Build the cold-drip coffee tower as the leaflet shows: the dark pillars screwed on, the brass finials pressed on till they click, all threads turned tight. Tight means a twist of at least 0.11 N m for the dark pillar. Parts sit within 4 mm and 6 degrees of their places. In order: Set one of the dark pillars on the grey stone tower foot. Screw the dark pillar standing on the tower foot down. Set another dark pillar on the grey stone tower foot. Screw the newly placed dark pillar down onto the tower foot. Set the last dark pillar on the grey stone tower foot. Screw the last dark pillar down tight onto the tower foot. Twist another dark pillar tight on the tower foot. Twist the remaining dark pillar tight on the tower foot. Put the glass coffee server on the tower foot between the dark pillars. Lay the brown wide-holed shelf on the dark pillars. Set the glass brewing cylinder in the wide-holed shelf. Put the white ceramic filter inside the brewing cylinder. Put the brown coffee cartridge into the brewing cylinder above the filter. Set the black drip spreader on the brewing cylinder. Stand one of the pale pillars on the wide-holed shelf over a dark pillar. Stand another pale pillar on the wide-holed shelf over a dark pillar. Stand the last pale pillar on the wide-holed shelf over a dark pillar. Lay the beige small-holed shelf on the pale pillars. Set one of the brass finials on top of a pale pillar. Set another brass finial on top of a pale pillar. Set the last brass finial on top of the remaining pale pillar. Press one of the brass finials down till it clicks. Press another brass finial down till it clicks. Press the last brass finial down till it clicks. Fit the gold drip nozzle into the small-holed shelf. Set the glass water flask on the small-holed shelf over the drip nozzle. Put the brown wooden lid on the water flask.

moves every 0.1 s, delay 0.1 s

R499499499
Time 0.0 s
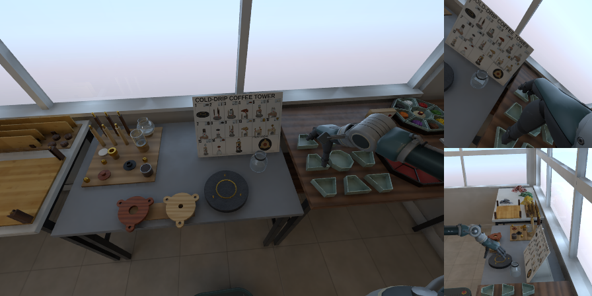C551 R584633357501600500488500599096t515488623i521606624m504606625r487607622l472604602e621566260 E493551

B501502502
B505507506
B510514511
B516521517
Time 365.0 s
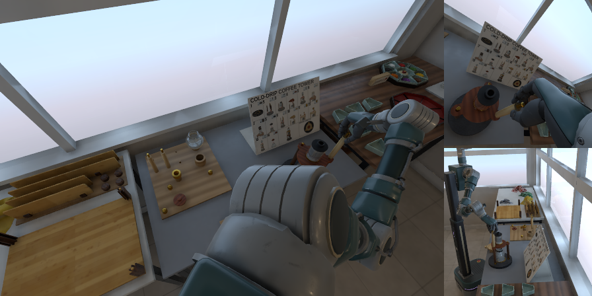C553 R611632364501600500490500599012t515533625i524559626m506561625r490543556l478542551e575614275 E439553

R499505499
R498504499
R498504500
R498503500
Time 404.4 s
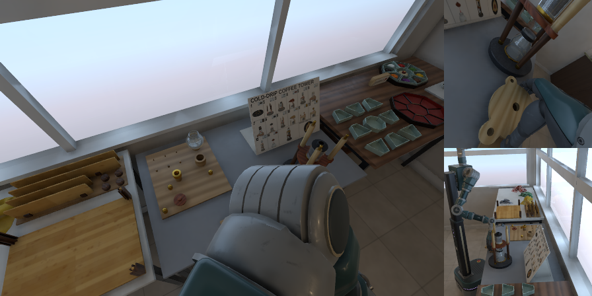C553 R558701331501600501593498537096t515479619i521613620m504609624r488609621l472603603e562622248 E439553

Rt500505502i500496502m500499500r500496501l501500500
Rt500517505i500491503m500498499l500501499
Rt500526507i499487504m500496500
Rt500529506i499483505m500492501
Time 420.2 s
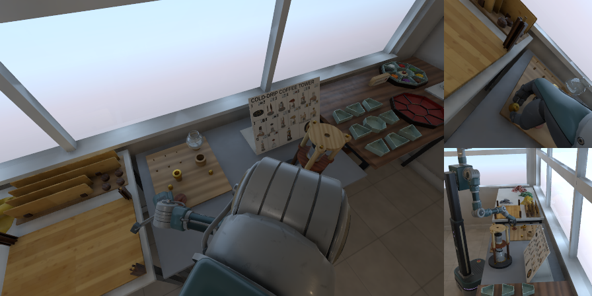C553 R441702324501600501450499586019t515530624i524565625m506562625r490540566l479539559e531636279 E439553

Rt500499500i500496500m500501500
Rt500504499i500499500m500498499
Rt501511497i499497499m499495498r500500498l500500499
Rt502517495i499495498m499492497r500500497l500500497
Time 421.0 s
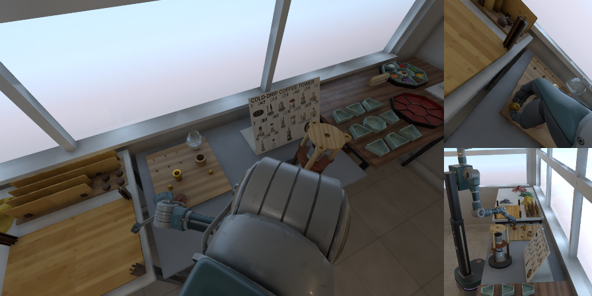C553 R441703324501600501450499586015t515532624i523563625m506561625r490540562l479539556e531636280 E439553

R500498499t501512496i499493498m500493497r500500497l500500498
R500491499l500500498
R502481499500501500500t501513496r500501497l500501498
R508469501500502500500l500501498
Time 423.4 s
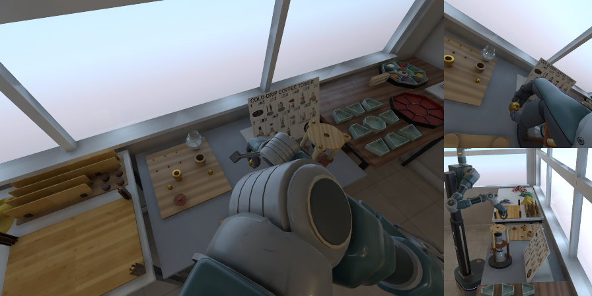C553 R530639345501600500487500599013t515532624i525562625m506559625r490543556l478542551e586601258 E439553

R550479512501507500500e501494486
R549479512501507499500e491509491
R548480511500506499500e487517497
R548480512500506500500e489515504
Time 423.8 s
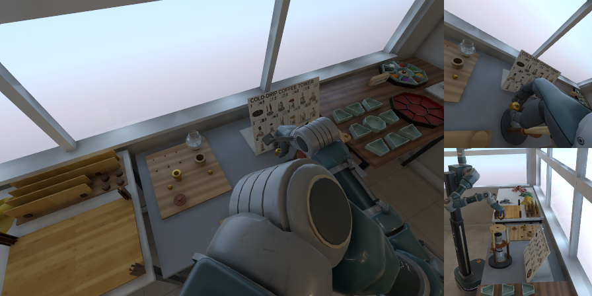C553 R551631350501600501497499600013t515532624i525562625m506559625r490543556l478542551e584600251 E439553

R550480512500506500500e494511509
R550481512500506499500t500516495i498491497m500493497e496510514
R550482512500505499500e500505517
R550483512500505499500e500504521
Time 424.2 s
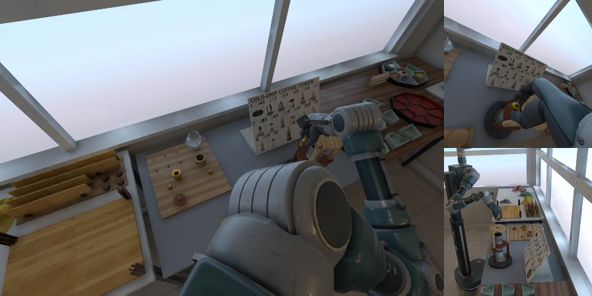C553 R576622356501600500506500600013t515532624i524562625m506559625r490543556l478542551e581606255 E439553

R550484511500505499500e505499520
R550487512500505499500
R551489512500505499500
R550496511501505499500e506494519
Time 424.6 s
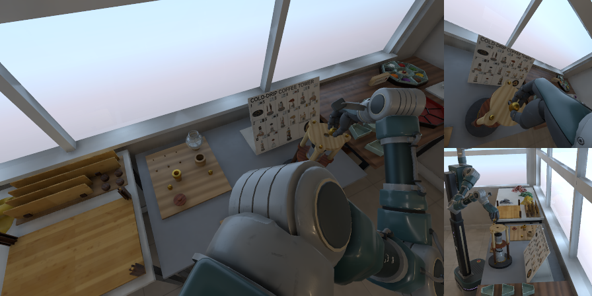C553 R598616361501600500513500599013t515532624i524562625m506559625r490543556l478542551e585603262 E439553

R544504510501504499500e498503521
R527512506e495506515
R511516503500501499500
R501511500
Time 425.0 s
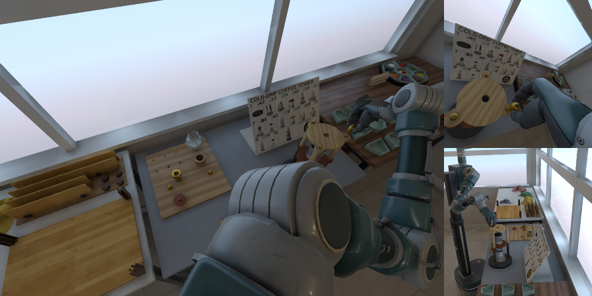C553 R611620363501600500517500599013t515532624i524562625m506559625r490543556l478542551e583605267 E439553

R498504499
hold
hold
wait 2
R497499500
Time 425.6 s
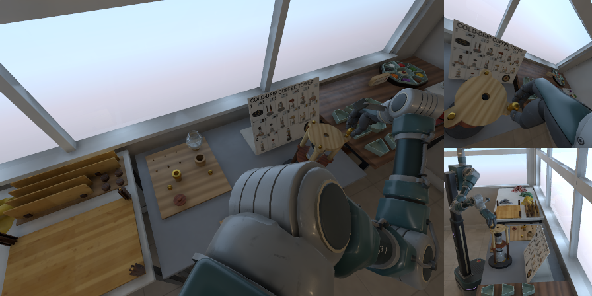C553 R611621364502600500517500599013t515532624i524562625m506559625r490543556l478542551e583605267 E439553

hold
R497499500
Ri497490497m500494498
hold
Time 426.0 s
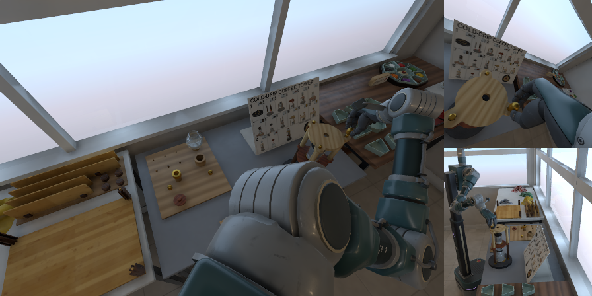C553 R611621364502600500517499599013t515532624i524562625m506559625r490543556l478542551e583605267 E439553

hold
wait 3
R499500499
R499502500
R499503500
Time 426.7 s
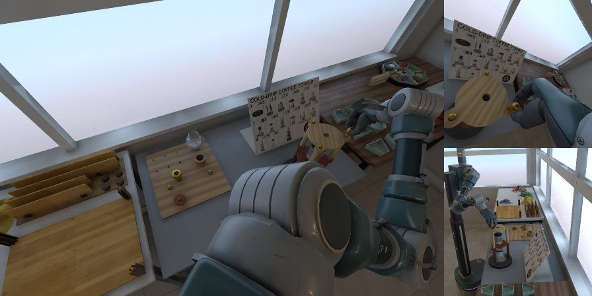C553 R611621364502600500517499599014t514532624i523563625m506560625r490543556l478542551e583605267 E439553

R499503500
R499503499
R498504499
R498504499
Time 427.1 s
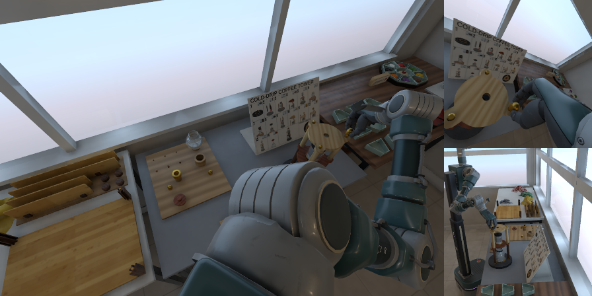C553 R611623364502600500517500599014t514532624i523562625m506560625r490543556l478542551e582606267 E439553

R498504500
R498504500
R498504500
R499504499
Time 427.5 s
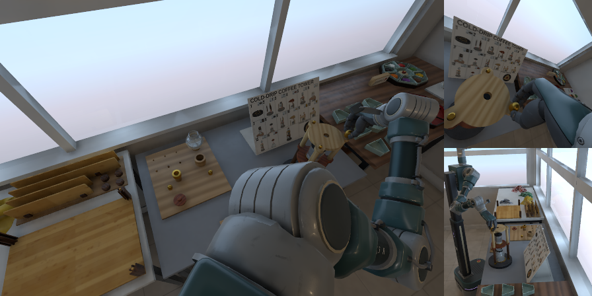C553 R611625364502600500517500599014t514532624i523562625m506560625r490543556l478542551e582607267 E439553

R499504499
R498503500
R498499500
hold
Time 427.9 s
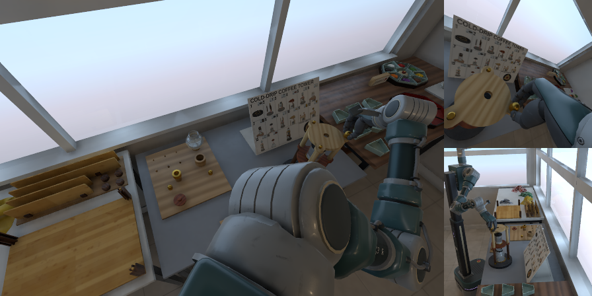C553 R611626364502600501517499599014t514532624i523562625m506560625r490543556l478542551e582607267 E439553

hold
hold
hold
hold
Rt501510497i499493498m500495498
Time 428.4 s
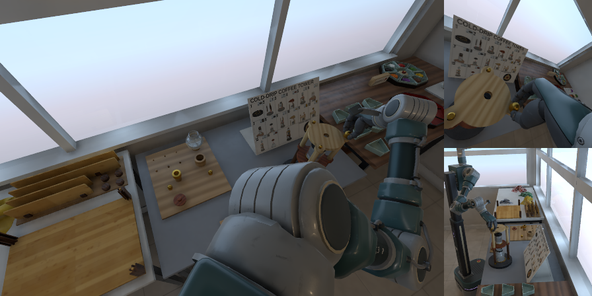C553 R611626364502600500517499599014t514532624i523562625m506560625r490543556l478542551e582607267 E439553

Rt500502500i500498500m500499500
Rt500499500i500501500m500501500
Rt500499500i500502500m500502500
Rt500499500i500502500m500502500
Rt500498500i500503500m500503500
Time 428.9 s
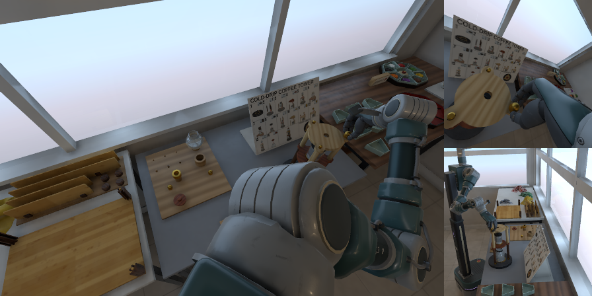C553 R611626364502600500517499599017t514530624i523564626m506561626r490543556l478542551e582607267 E439553

Rt500493500i500506500m500509500r500499502l500499501
Rt501491500i500508500m500510500r500497503l500500503
Rt501493500i500506500r500499505l500499503
Rr500499503l501498506
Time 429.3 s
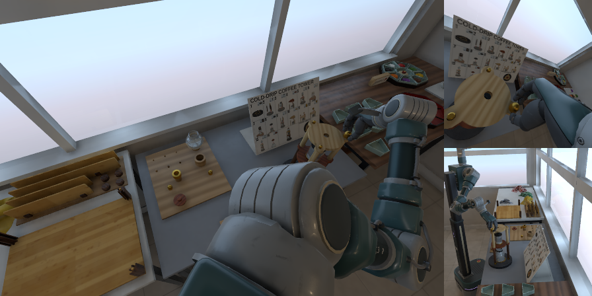C553 R611626364502600500517500599030t514524624i523570626m506569626r490542557l478541552e582607267 E439553

Ri501501500r500500502
Rr500501504l500500503
R499497499r500500504l500500502
R499489499
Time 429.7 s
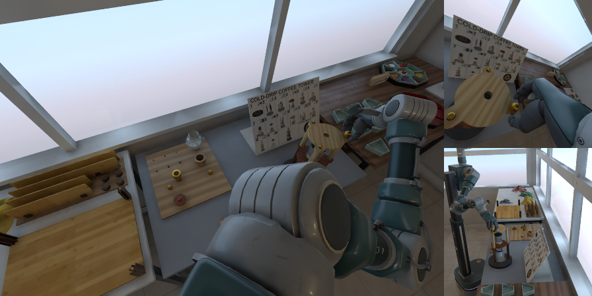C553 R611626364502600500517500599036t515521624i524573626m506572626r490541562l478539558e582607267 E439553

R496478500
R488466501r500499501l501500501
R477465501r500499501
R461480501r500499501
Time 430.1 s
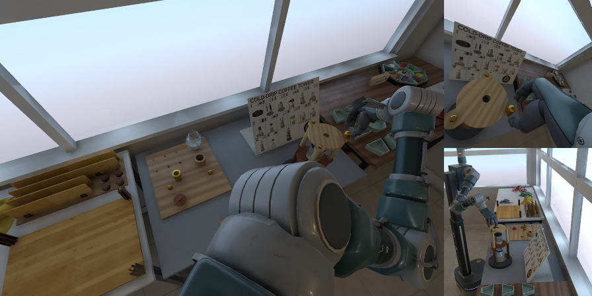C553 R609618364502600500517499599037t515521624i524573626m506572626r490541565l478539559e584604268 E439553

R448499502500499500500
R444513503
R445520503
R447524502500499501500
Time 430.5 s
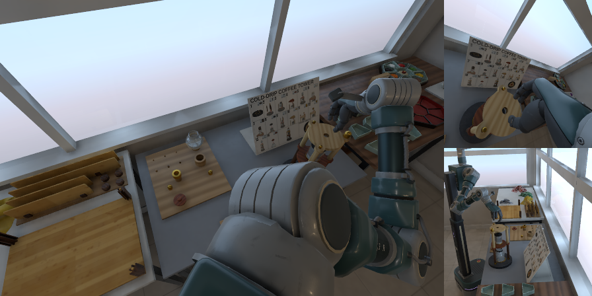C553 R591615365502600501516499599037t515521624i524573626m506572626r490540566l479539560e582607268 E439553

R447526502
R448528502
R449529502500499500500
R450529502
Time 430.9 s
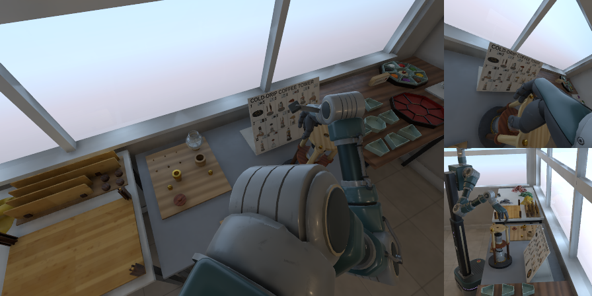C553 R569626366501600501516499599037t515521624i524573626m506572626r490540566l479539560e574615268 E439553

R450530502
R450530502500499500500
R450531502
R451531501500499500500
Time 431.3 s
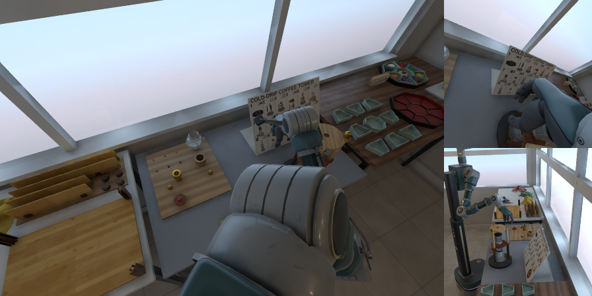C553 R549639368502600501514499599037t515521624i524573626m506572626r490540566l479539560e565623268 E439553

R452531502e485509505
R452532502500499500500e501499511
R453533502e499500513
R454533501500499501500
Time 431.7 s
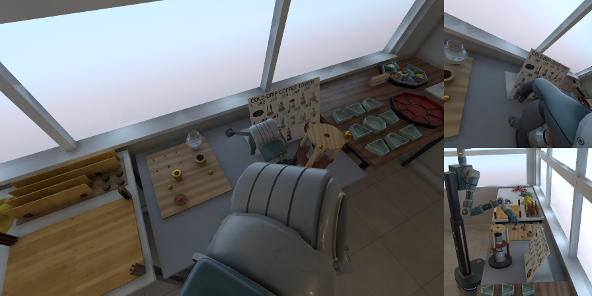C553 R529652369502600501513499599037t515521624i524573626m506572626r490540566l479539560e559626271 E439553

R453533501500499501500
R452533501e479509512
R453535501500499500500e483506516
R456536501e477508512
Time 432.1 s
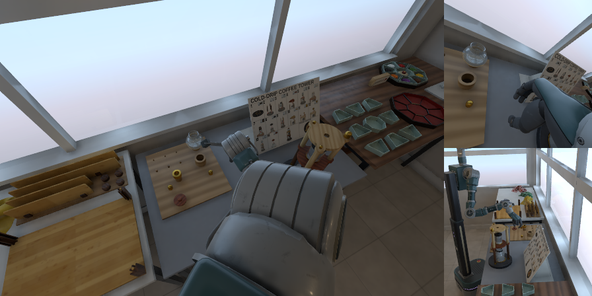C553 R509667370501600501512499599037t515521624i524573626m506572626r490540566l479539560e551630275 E439553

R459537501e471510508
R463539500501499500500e476506509
R472538500e486502513
R485531500e493500510
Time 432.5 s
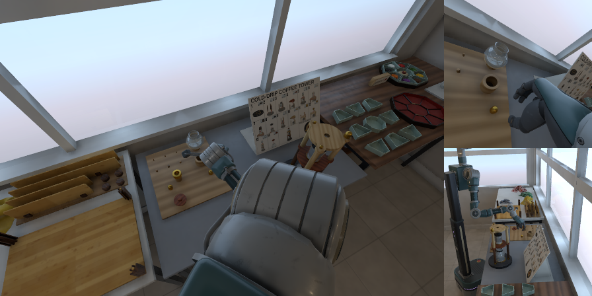C553 R492683371501600501511499599037t515521624i524573626m506572626r490540566l479539560e541633279 E439553

R494521499500500501500
R499510499
hold
hold
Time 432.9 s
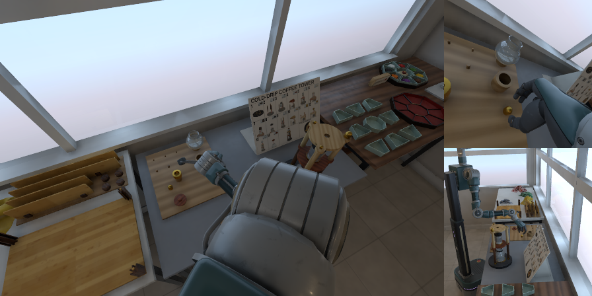C553 R487693371501600501510499599037t515521624i524573626m506572626r490540566l479539560e538634282 E439553

hold
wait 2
R502499498
hold
hold
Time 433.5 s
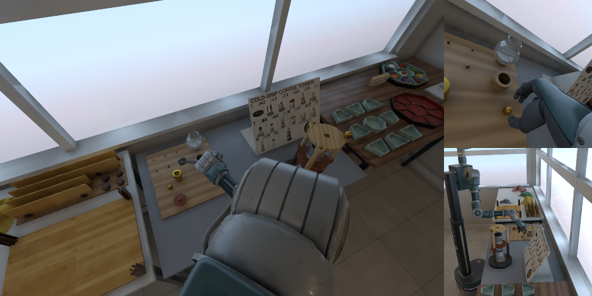C553 R488693371501600501510499599037t515521624i524573626m506572626r490540566l479539560e538634281 E439553

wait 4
R500504499t500505500i500494500m500494500
R499509499
R499515499t500505500i500494500m500494500
R499518499t500505500i500493500m500494500
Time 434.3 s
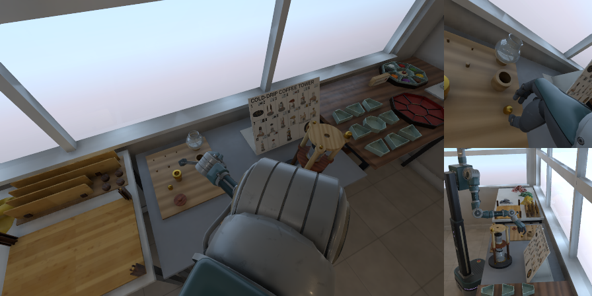C553 R488696371501600501510499599028t515525624i524568626m506567626r490540566l479539560e537634281 E439553

R500517498t500504500i500494500m500494500
R500512498t500504500i500493500m500494500
R500506499t500505500i500493500m500494500
Rt499500500i500498500m500494500
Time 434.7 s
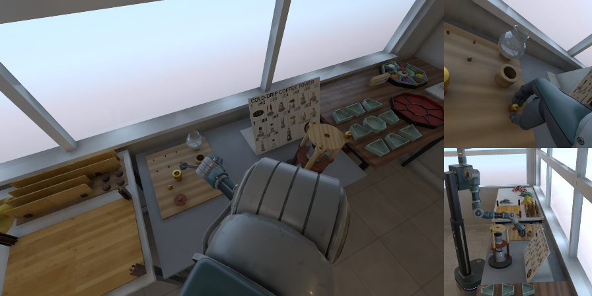C553 R488702371501600501510499599018t515529625i524562626m506561626r490540566l479539560e536634281 E439553

Rt500505499i499497499m500498499
Rt501512496i498495497m500496497r500501498l500500498
Rt502517494i498493497m500495496r500500497
Rt501513496i499494498m500496497l501500497
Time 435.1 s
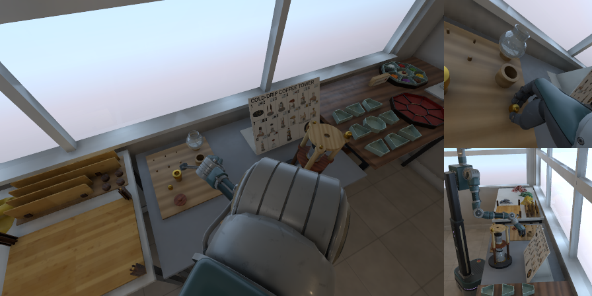C553 R488702371501600501510499599015t515530624i524560626m506559625r490540565l479539559e535634282 E439553

Rr500500497
Rt501511497m500495498r500500497l501500497
hold
Rr499500497l500500498
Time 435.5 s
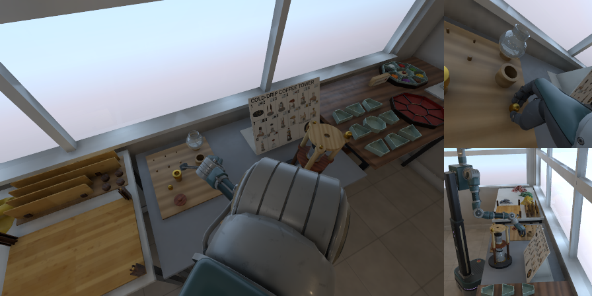C553 R488702371501600501510499599014t515531624i524560626m506560625r491540562l480539556e535634282 E439553

R500498499l500500498
R501491499r500501497l500500498
R503482499
R513471501r500501498l500501498
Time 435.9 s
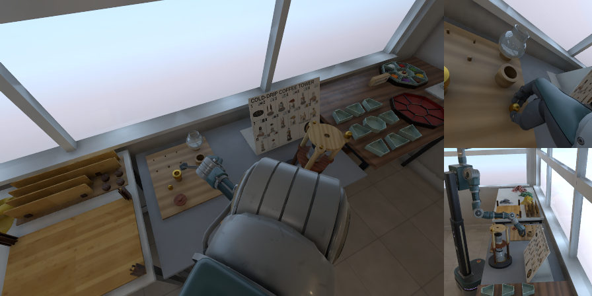C553 R488700371501600501510499599014t515531624i524560626m506560625r490540558l479539553e537634281 E439553

R525464502
R535460503e535489501
R540461503t502512497i498493498r499502499l500501499e538486502
R542462504t502513496i498492497m500494497
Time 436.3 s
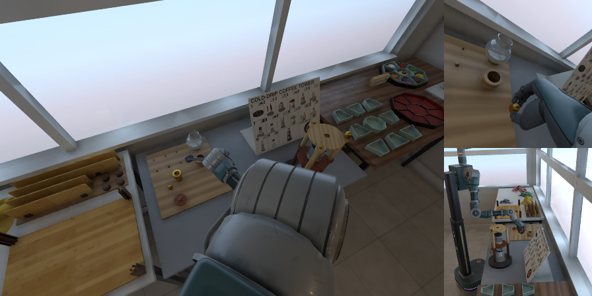C553 R497687372501600501510498599014t515531624i524560626m506560625r490541557l479540552e546632281 E439553

R542463504t502514496i498491497m500493497l500501499
R542463504
R542463503t502515496
R542463504
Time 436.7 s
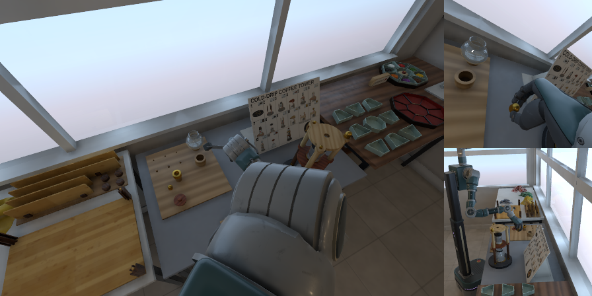C553 R514672373501600501510499599014t515530624i524560626m507559625r490543556l478542551e560625280 E439553

R542464504
R542464504
R542464504
R543464504
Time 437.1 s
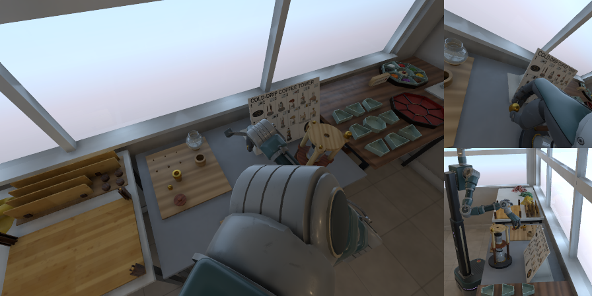C553 R534654375501600501510499599014t515530624i524560626m507559625r490543556l478542551e575614278 E439553

R543464504
R543465504
R542465504
R542465505e509488500
